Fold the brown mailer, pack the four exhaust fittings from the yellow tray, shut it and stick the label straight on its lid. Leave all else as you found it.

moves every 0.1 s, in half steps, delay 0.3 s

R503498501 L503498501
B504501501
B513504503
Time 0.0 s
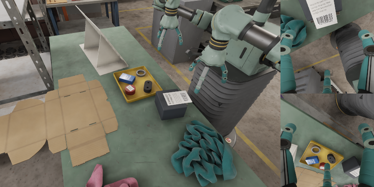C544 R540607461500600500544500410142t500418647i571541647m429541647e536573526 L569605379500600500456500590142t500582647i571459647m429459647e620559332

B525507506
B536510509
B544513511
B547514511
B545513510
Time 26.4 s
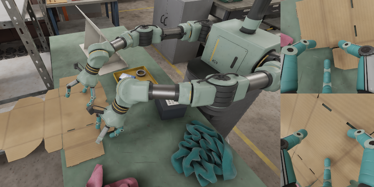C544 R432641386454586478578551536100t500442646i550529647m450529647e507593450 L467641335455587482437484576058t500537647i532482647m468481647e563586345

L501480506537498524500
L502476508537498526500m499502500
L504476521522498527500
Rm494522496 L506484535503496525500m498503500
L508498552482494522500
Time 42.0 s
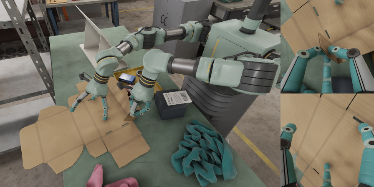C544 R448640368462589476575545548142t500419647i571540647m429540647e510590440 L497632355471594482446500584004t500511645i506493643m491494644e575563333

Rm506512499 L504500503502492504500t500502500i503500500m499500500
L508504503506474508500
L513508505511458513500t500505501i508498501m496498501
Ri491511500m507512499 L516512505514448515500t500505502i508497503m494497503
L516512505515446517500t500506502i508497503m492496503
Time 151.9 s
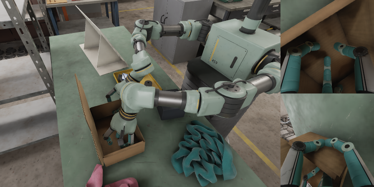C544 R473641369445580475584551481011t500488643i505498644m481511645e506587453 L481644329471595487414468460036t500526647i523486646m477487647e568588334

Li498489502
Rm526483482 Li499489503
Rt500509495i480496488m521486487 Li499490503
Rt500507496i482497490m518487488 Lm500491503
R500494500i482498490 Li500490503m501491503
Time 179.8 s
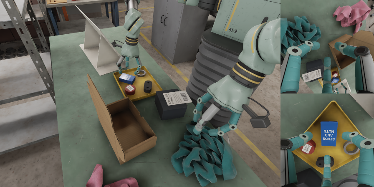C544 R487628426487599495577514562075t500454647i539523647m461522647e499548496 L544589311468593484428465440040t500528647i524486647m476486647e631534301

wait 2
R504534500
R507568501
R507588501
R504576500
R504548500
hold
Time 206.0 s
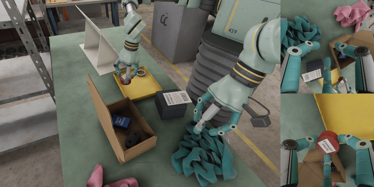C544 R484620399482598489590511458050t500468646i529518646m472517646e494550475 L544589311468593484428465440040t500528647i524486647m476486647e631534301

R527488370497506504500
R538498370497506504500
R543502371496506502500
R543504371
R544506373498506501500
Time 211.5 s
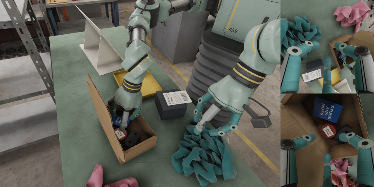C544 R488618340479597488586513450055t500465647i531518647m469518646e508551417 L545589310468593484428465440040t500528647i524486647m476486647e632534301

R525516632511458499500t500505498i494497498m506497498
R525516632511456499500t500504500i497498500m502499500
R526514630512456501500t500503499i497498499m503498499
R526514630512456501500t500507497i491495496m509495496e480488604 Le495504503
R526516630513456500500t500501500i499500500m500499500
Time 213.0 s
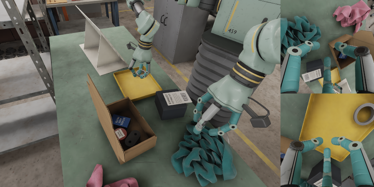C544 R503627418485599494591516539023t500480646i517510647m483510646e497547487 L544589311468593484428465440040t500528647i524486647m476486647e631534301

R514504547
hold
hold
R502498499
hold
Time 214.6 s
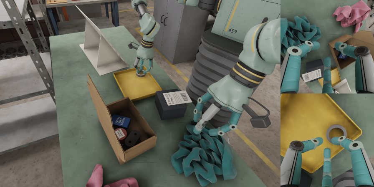C544 R506638434486599496582513556023t500480646i517510646m483510646e501551499 L544589311468593484428465440040t500528647i524486647m476486647e631534301

hold
hold
Rt500503500i497498500m503499500
Rt500504500i496498500m504498500
Rt500504500i496498500
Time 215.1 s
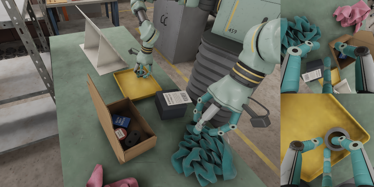C544 R506644434486599496582514556023t500480646i517510646m483509646e500554498 L544589311468593484428465440040t500528647i524486647m476486647e631534301

Rt500504500i496498500m504498500
Rt500504500i496498500m504498500
Rt500504500i496497500
Rt500504500i496497500m504498500
Rt500504500i495497500m504498500
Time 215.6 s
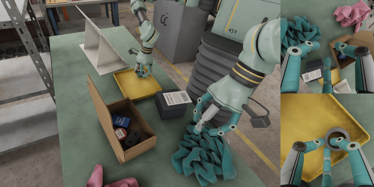C544 R506644434486599496582514556013t500485646i513508647m488507646e500554498 L544589311468593484428465440040t500528647i524486647m476486647e631534301

Rt500501500i498499499m501500500
Rt500506496i491495494m507496495
Rt500511493i484491489m514492490
Rt500514492i481489487m518490488
Rm516494490
Ri482488487m515496491
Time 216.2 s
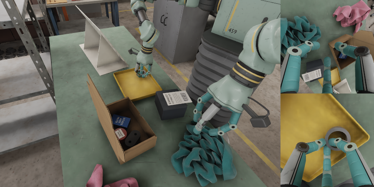C544 R506644434486599496582514556006t500489647i510506647m491505646e500554498 L544589311468593484428465440040t500528647i524486647m476486647e631534301

Ri483487488m514499493
Rt500510494m514500493
Rm514501493
hold
Ri483486487m514502493
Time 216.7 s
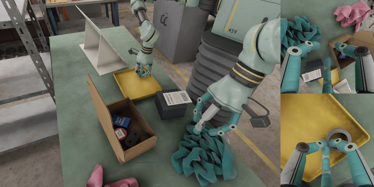C544 R506644434486599496582514556001t500492645i509506646m494500643e500554498 L544589311468593484428465440040t500528647i524486647m476486647e631534301

hold
hold
R503498496i484485487m515503493
hold
hold
Ri483484487m515504494
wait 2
R503468501
R503438501i483483486m515506494e504470512 Le496500502
R503414501e507460519
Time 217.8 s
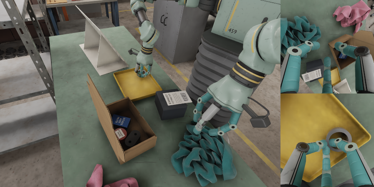C544 R506644434486599496582514556001t500492644i510506646m494500644e500554497 L544589311468593484428465440040t500528647i524486647m476486647e631534301

R500408496e505458511
R479420470499498503500
R453434441497494504500t501508496i480484485m513505495
R431446416498494505500
R424450406498492505500t500509495i478491487m511493491
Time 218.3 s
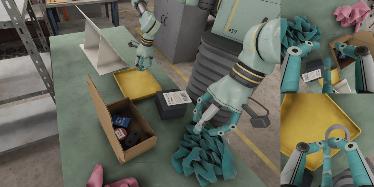C544 R505630433486599495582514556000t500493644i512504647m496502644e501548501 L544589311468593484428465440040t500528647i524486647m476486647e631533301

R423450404497494508500
R426450405497492508500e482470418
R428450404495494509500e485468416
R432452400495492509500
R442456392495492509500i479489486m512498493
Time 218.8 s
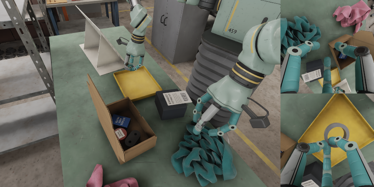C544 R491621417483598493579518559000t500494644i513504647m496501643e497543490 L544589310468593484428465440040t500528647i524486647m476486647e631534301

R458464384495492509500m512497492
R480474378495492509500m512497493
R502484374495492509500i480487486
R522492373495492509500
R538498374495492509500
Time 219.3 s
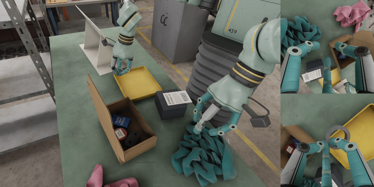C544 R478613395478597490574523563000t500494643i512505647m496499642e495538472 L544589311468593484428465440040t500528647i524486647m476486647e631533301

R549504378495494509500
R552506380495494509500
R552508380495494509500
R550508386495494507500i481486487
R538504419
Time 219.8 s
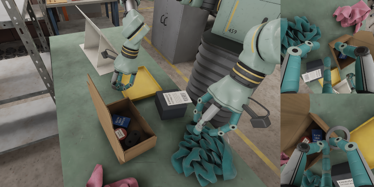C544 R484613366473595486569530566000t500494643i512505647m496499642e497538443 L544589310468593484428465440040t500528647i524486647m476486647e632533301

R522500458
hold
R503496501
Ri481486486
hold
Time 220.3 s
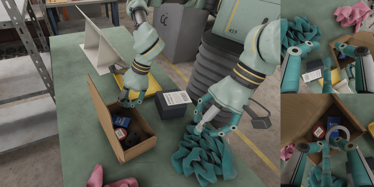C544 R491614351470594483566533567000t500494643i512505647m496499642e502540429 L544589310468593484428465440040t500528647i524486647m476486647e632533301

hold
hold
hold
R500496504
hold
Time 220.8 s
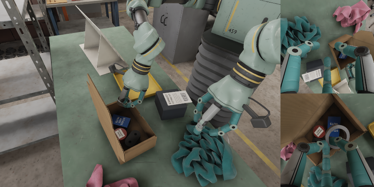C544 R491614351470594483566533567000t500494644i512504647m496499642e502540429 L544589310468593484428465440040t500528647i524486647m476486647e632533301

hold
hold
hold
R490514494512500483500
R480530487520500468500
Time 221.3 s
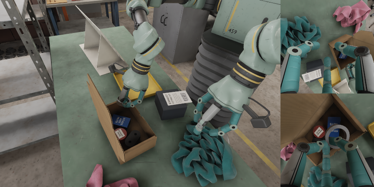C544 R490614351470594483566533567000t500494644i512504647m496499642e502540429 L544589310468593484428465440040t500528647i524486647m476486647e632533301

R476558483521498465500
R481578485513498476500
R489584492
R492578497
R496564500
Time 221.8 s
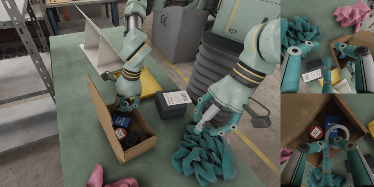C544 R488620349485598492570517570000t500494644i513504647m496499642e504544424 L544589310468593484428465440040t500528647i524486647m476486647e632533301

R496554500
R497538499i481486486
R500520500500500500500t500507496i484489489m509497494
Rt500503499i494496497m503499498
Rt500499500i500501500m499500500
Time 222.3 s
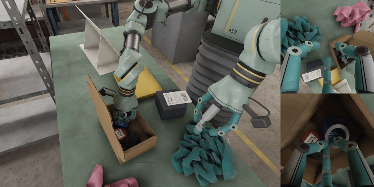C544 R486636348488599493570514570000t500494644i513504647m496499642e507556418 L544589311468593484428465440040t500528647i524486647m476486647e632533301

Rt500498500i502501500m498501500
Rt500497500i502501500m497502500
Rt500496500i503502499m496503500
Rt500492501i505505499m491506502
Rt500491501i503505499m491508503
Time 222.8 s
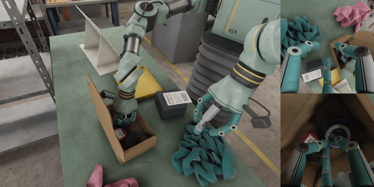C544 R486637347488599493570513570005t500490644i515505648m494500643e507557418 L544589310468593484428465440040t500528647i524486647m476486647e632533301

Rt500492502m492507504
Ri500502500m495505502
hold
hold
Rt500499500
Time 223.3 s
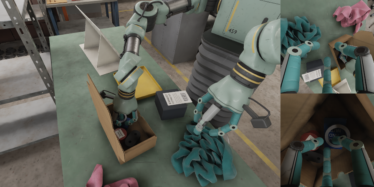C544 R486637347488599493570513570023t500480646i519510646m484509646e507557418 L544589310468593484428465440040t500528647i524486647m476486647e632533301

Rm499501500
Rm499501501
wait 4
R502496504
hold
hold
R508464507
R512432510
R517404512
R520396513
R522396513
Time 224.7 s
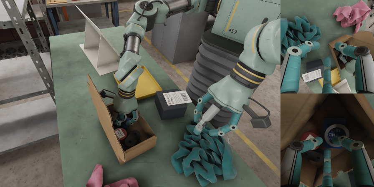C544 R486633348488599493570514570026t500479646i518510646m482511647e506554419 L544589310468593484428465440040t500528647i524486647m476486647e632533301

R523400515498498501500
R532422524496486511500
R539444534495472522500
R548464543494462532500
R548470543492460533500
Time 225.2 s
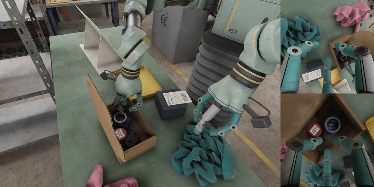C544 R490615350487599492569515570026t500479646i518510646m482511647e504543423 L544589310468593484428465440040t500528647i524486647m476486647e632533301

R537480533494470523500
hold
R508496507500494504500
hold
hold
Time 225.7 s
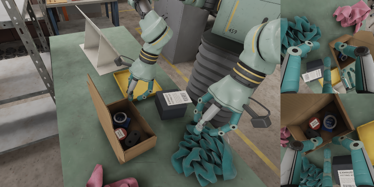C544 R497608357471594483547530583026t500479646i518510646m482511647e501533433 L544589311468593484428465440040t500528647i524486647m476486647e632533301

hold
B500500495
B500500482
B499500463
B499500447
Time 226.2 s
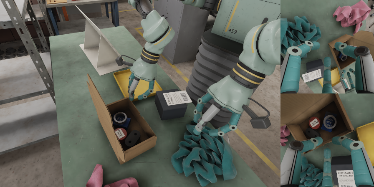C544 R498608357470594483546530584026t500479646i518510646m482511647e501533434 L544589310468593484428465440040t500528647i524486647m476486647e631533301

R498498505 B499500438
B499500438
B499500446
B499500462
B500500481
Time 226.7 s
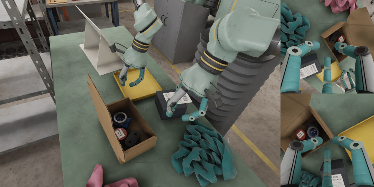C544 R486608383468594488560530574026t500479646i518510646m482511647e504533457 L524589328466593490419465454040t500528647i524486647m476486647e608533303

hold
hold
hold
hold
hold
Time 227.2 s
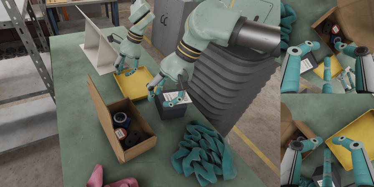C544 R483607393467594491565530570026t500479646i518510646m482511647e506533467 L517589336465593492416465460040t500528647i524486647m476486647e599533305

R471484501483516488500t500496500i503502500m497502500 L493500463513488505500t500503500i502499500m498499500
R440474496466532477500t500488500i510506500m490506500 L485504420528476511500t500511500i509494500m491494500
R414466493451546469500t500482500i516509500m484509500 L478510384539464516500t500512500i510494500m490494500
R411466491447548466500 L476512376543462519500
R412464490447550466500 L476512376543460519500
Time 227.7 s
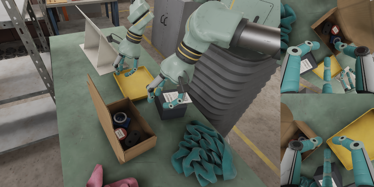C544 R482607392469594488569531566030t500477646i520511646m480512647e506533467 L516589334464593494417465456042t500529647i525486647m475486647e599534305

R417466490446550464500 L476510380543460519500
R420466488445550465500i501501500 L475510383543460519500
R422468487445550465500 L474510385543460519500
R422468483446550467500 L473512386543460519500
R426470481448548468500 L474510394540462518500
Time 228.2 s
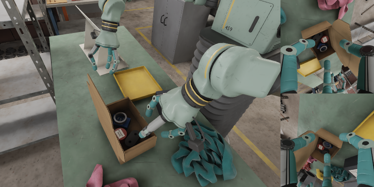C544 R462599389485590459594526522064t500460646i535520647m465520647e504545476 L510592307451586512439476424064t500540647i535480647m465480647e609548298

R447478484463534476500 L482508424529474514500
R473486491480520487500
hold
L503496501500498500500
R504496504498500501500
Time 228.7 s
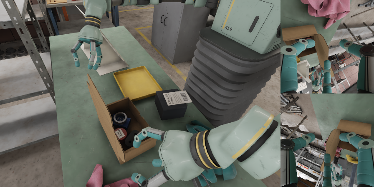C544 R449594385487577438599508489064t500460646i534520647m465520647e504552476 L505594288439577520460492409064t500540647i535480647m465480647e608555299

hold
L502498504
hold
R512504483 L492504520
R526516454 L471516546
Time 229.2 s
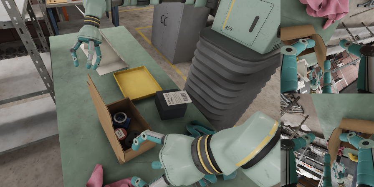C544 R449594385486576436599507487064t500460646i534520647m465520647e504553476 L504594287439576520461493408064t500540647i535480647m465480647e608555299

R541528424 L453530572
R546538413 L443538584
R546540413 L446538585
R544538422 L454538579
R540526440502510499500t500502500i497498499m504498499 L468526562501494497500t500498500i499501500m501501500
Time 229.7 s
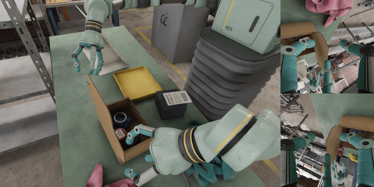C544 R452597377487576436599507488064t500460646i534520647m465520647e504554472 L499597294439576520461493408064t500540647i535480647m465480647e605557300

R531512464505524493500t500506499i492496498m508495498 L484512544503482492500
R524500486510536488500t500502500i497498500m503498499 L498500528505468487500t500497499i496502499m504502499
R519492497514544484500t500508498i490494498m510494497 L504492518505460484500t500493498i490505497m510505497
R516490501515546481500t500500501i500500501m500500501 L507490514506458481500t500497499i497502499m503502499
R517490498514546479500i502501501m498501501 L507490514508458480500t500494499i493504498m507504498
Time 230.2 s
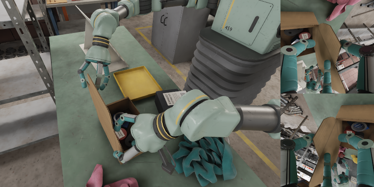C544 R460604363484577439598505481055t500464646i530518645m470517646e505557461 L491604307440578518465495406062t500539647i534480647m466480647e598560305

R517490498513544478500t500499501i504502501 L507490514510460479500t500491498i490506497m510507497
R517490498513544476500m496502501 L505490515513460478500i491505497m509506497
R519490497513542471500t500503499i496498499m501498500 L506490517515460477500t500494499i495503499m505504499
R516490496510542471500t500507498i491495498m506495498 L506490517516462479500t500494500m501502501
R516490496509542469500t500513496i485491495m513491495 L504490518518462478500t500496500i500500502m498501502
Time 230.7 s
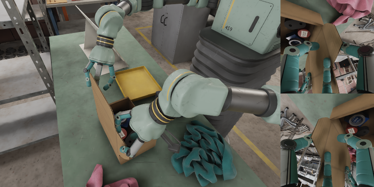C544 R463603363478586455586494449053t500464647i530517646m473517646e506550454 L492603310449586505496504400036t500530645i521488643m480487643e594554307

R515492495506542468500t500519494i480489492m519487492 L504492516521464479500t500499500i504498502m495499502
R515490495503542470500t500518494i483490492m516489492 L502492517523464480500t500501501i506496503m492498503
R516490492500540469500t500513496i491495497m508494497 L501492515524464481500t500502501i507496503m491497503
R516490492497540470500t500506499i500500502m499500502 L501492515527464482500t500500501i504498502m491497503
R513490491495542471500t500502501i505503505m494503505 L501492515528464484500m491497502
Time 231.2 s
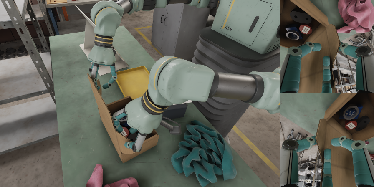C544 R465602362485592465566483427021t500474644i513507640m488508640e509547446 L493602312460591505521514403036t500530646i522487645m482487644e589551311

R513492491493544472500t500500501i506503504m494503504 L500492513528464488500t500496499i499501499m494499501
R512492492491544473500t500498501i508505504m491505504 L500492513529462490500t500495499i499501500m495500501
R511494495491536478500t500495502i511506504m488506505 L499494512528462493500t500495498i496503498m502503499
Rt500495502i511506504m488506504 L501494511529462495500t500491497i490506497m509507497
R504492504498500501500t500493501i510506502m486507503 L501496511522468496500t500487496i485509494m515510494
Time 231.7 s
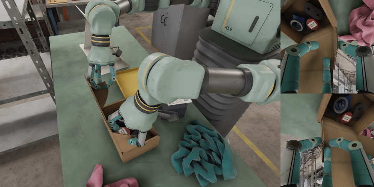C544 R467601360494594465537470412017t500478645i512507643m489507642e511546440 L493601314468594513547528416044t500532647i526485647m476484646e583549317

R502480513504472518500t500494501m488506502 Lt500488496i488507495m512508495
R496470520507450532500t500495500m489505501 L504488504498502501500t500492497i494503497m506504497
R491464527506436539500m491504501 L509476500479528508500t500501500i504497502m495497502
R482470536500432540500 L514466493464548513500t500508502i513492505m486492505
R471480546490430538500t500502499i499499500m499500500 L517464485456560520500t500509502i514492505m484491505
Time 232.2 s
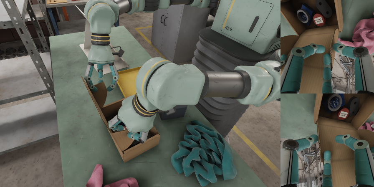C544 R467598360494593464538469413048t500466647i526515646m472516647e511545441 L492600316468592521564537433015t500521644i512494641m490494641e581550319

R460492555480432537500t500507498i493496498m509495498 L521472470457564526500t500507501
R451500560475432535500t500513496i486492494m517490494 L522484454465566533500t500504501
R447504560472432534500t500516495i481489492m522488491 L523496439472566538500t500502501
R445502556472432534500t500497501i506504502m497502501 L525502429477566540500t500499500
R448502553472432534500t500491503 L525502425479566544500
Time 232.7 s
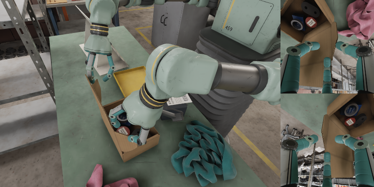C544 R461595367488589455577480440043t500470646i523513646m473516646e507545452 L494595312462592511532524408044t500531646i525486646m475485646e586547314

R449502550472434534500 L524502426482566545500
R457500544476444528500 L520502428482564545500
R474498529483464520500m498501501 L517500431481562543500
L513498440484556539500
L510498462489538528500
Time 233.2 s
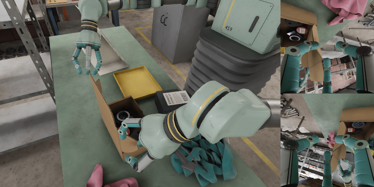C544 R449595378497575433599495489045t500469646i526515646m474515646e504554465 L498595296442578521477509403045t500531646i526485646m473484646e601555303

hold
hold
hold
hold
hold
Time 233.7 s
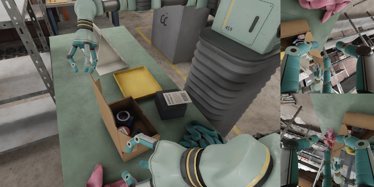C544 R447595379499572430600499497046t500469646i526516646m473516647e505555464 L499595288435569532453496412045t500531646i526485646m473484646e600558303

hold
hold
R506498504 L504496504
R506498504500498500500 L505496506
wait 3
R510524511503500496500 L511526504502502495500
R514552515505498493500 L517552507504506489500
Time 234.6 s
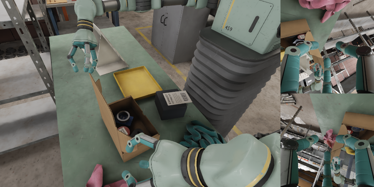C544 R447596380499572430600499498046t500469646i526516646m473516647e505555464 L499595289435569532453496412045t500531646i526485646m473484646e601558303

R520570504505498493500 L509570518505506488500
R524566486504496494500 L497564530503506492500
R536542482505486497500 L502542544498514492500
R548518489508474498500 L515516548494524492500
R551498495508464507500 L522498549488536495500
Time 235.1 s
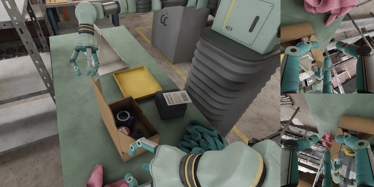C544 R449602381502573432600496499046t500469646i526516646m473516647e505558464 L500602289439571534451499413045t500531646i526485646m473484646e599560304

R549490496504460513500 L520490546485542501500
R545490487502458521500 L510488547483544506500
R540490478498458523500 L499488547480544510500
R533488468495460527500 L487488546479542512500
R529486463493462530500 L481486543478540518500
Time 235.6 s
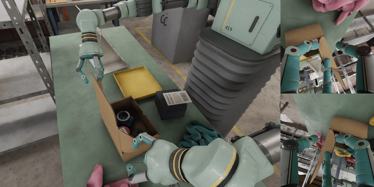C544 R457607378513576437598499519046t500469646i526516646m473515647e506559459 L502607298449576541434497425045t500531646i526485646m473485646e595561307

R521486461492462533500 L475486539477538520500
R515484459490464534500 L472484534476536523500m499500501
R509484460490466534500 L469484529475534526500
R504484462490468534500m497501500 L471484523475532526500m497500501
R503486465491468536500m496501501 L473486522473532527500
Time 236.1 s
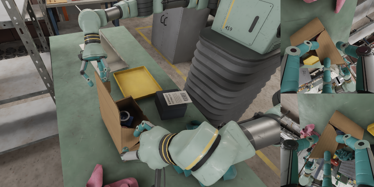C544 R462606372515577438589517543045t500469646i526516646m475515646e506558456 L499605306454577544418481446044t500531646i526485646m475485646e592559309

R505486466490472534500m495501501 L472488525477528525500
R514492469495488518500m494501501 L479494530488512512500m495499501
R522500471500508500500m494500501 L484502535503490496500m494499502
R525506474505526484500m493500502 L491506536514474484500
R524508481507536479500m493500502 L495508531516464479500m493500502
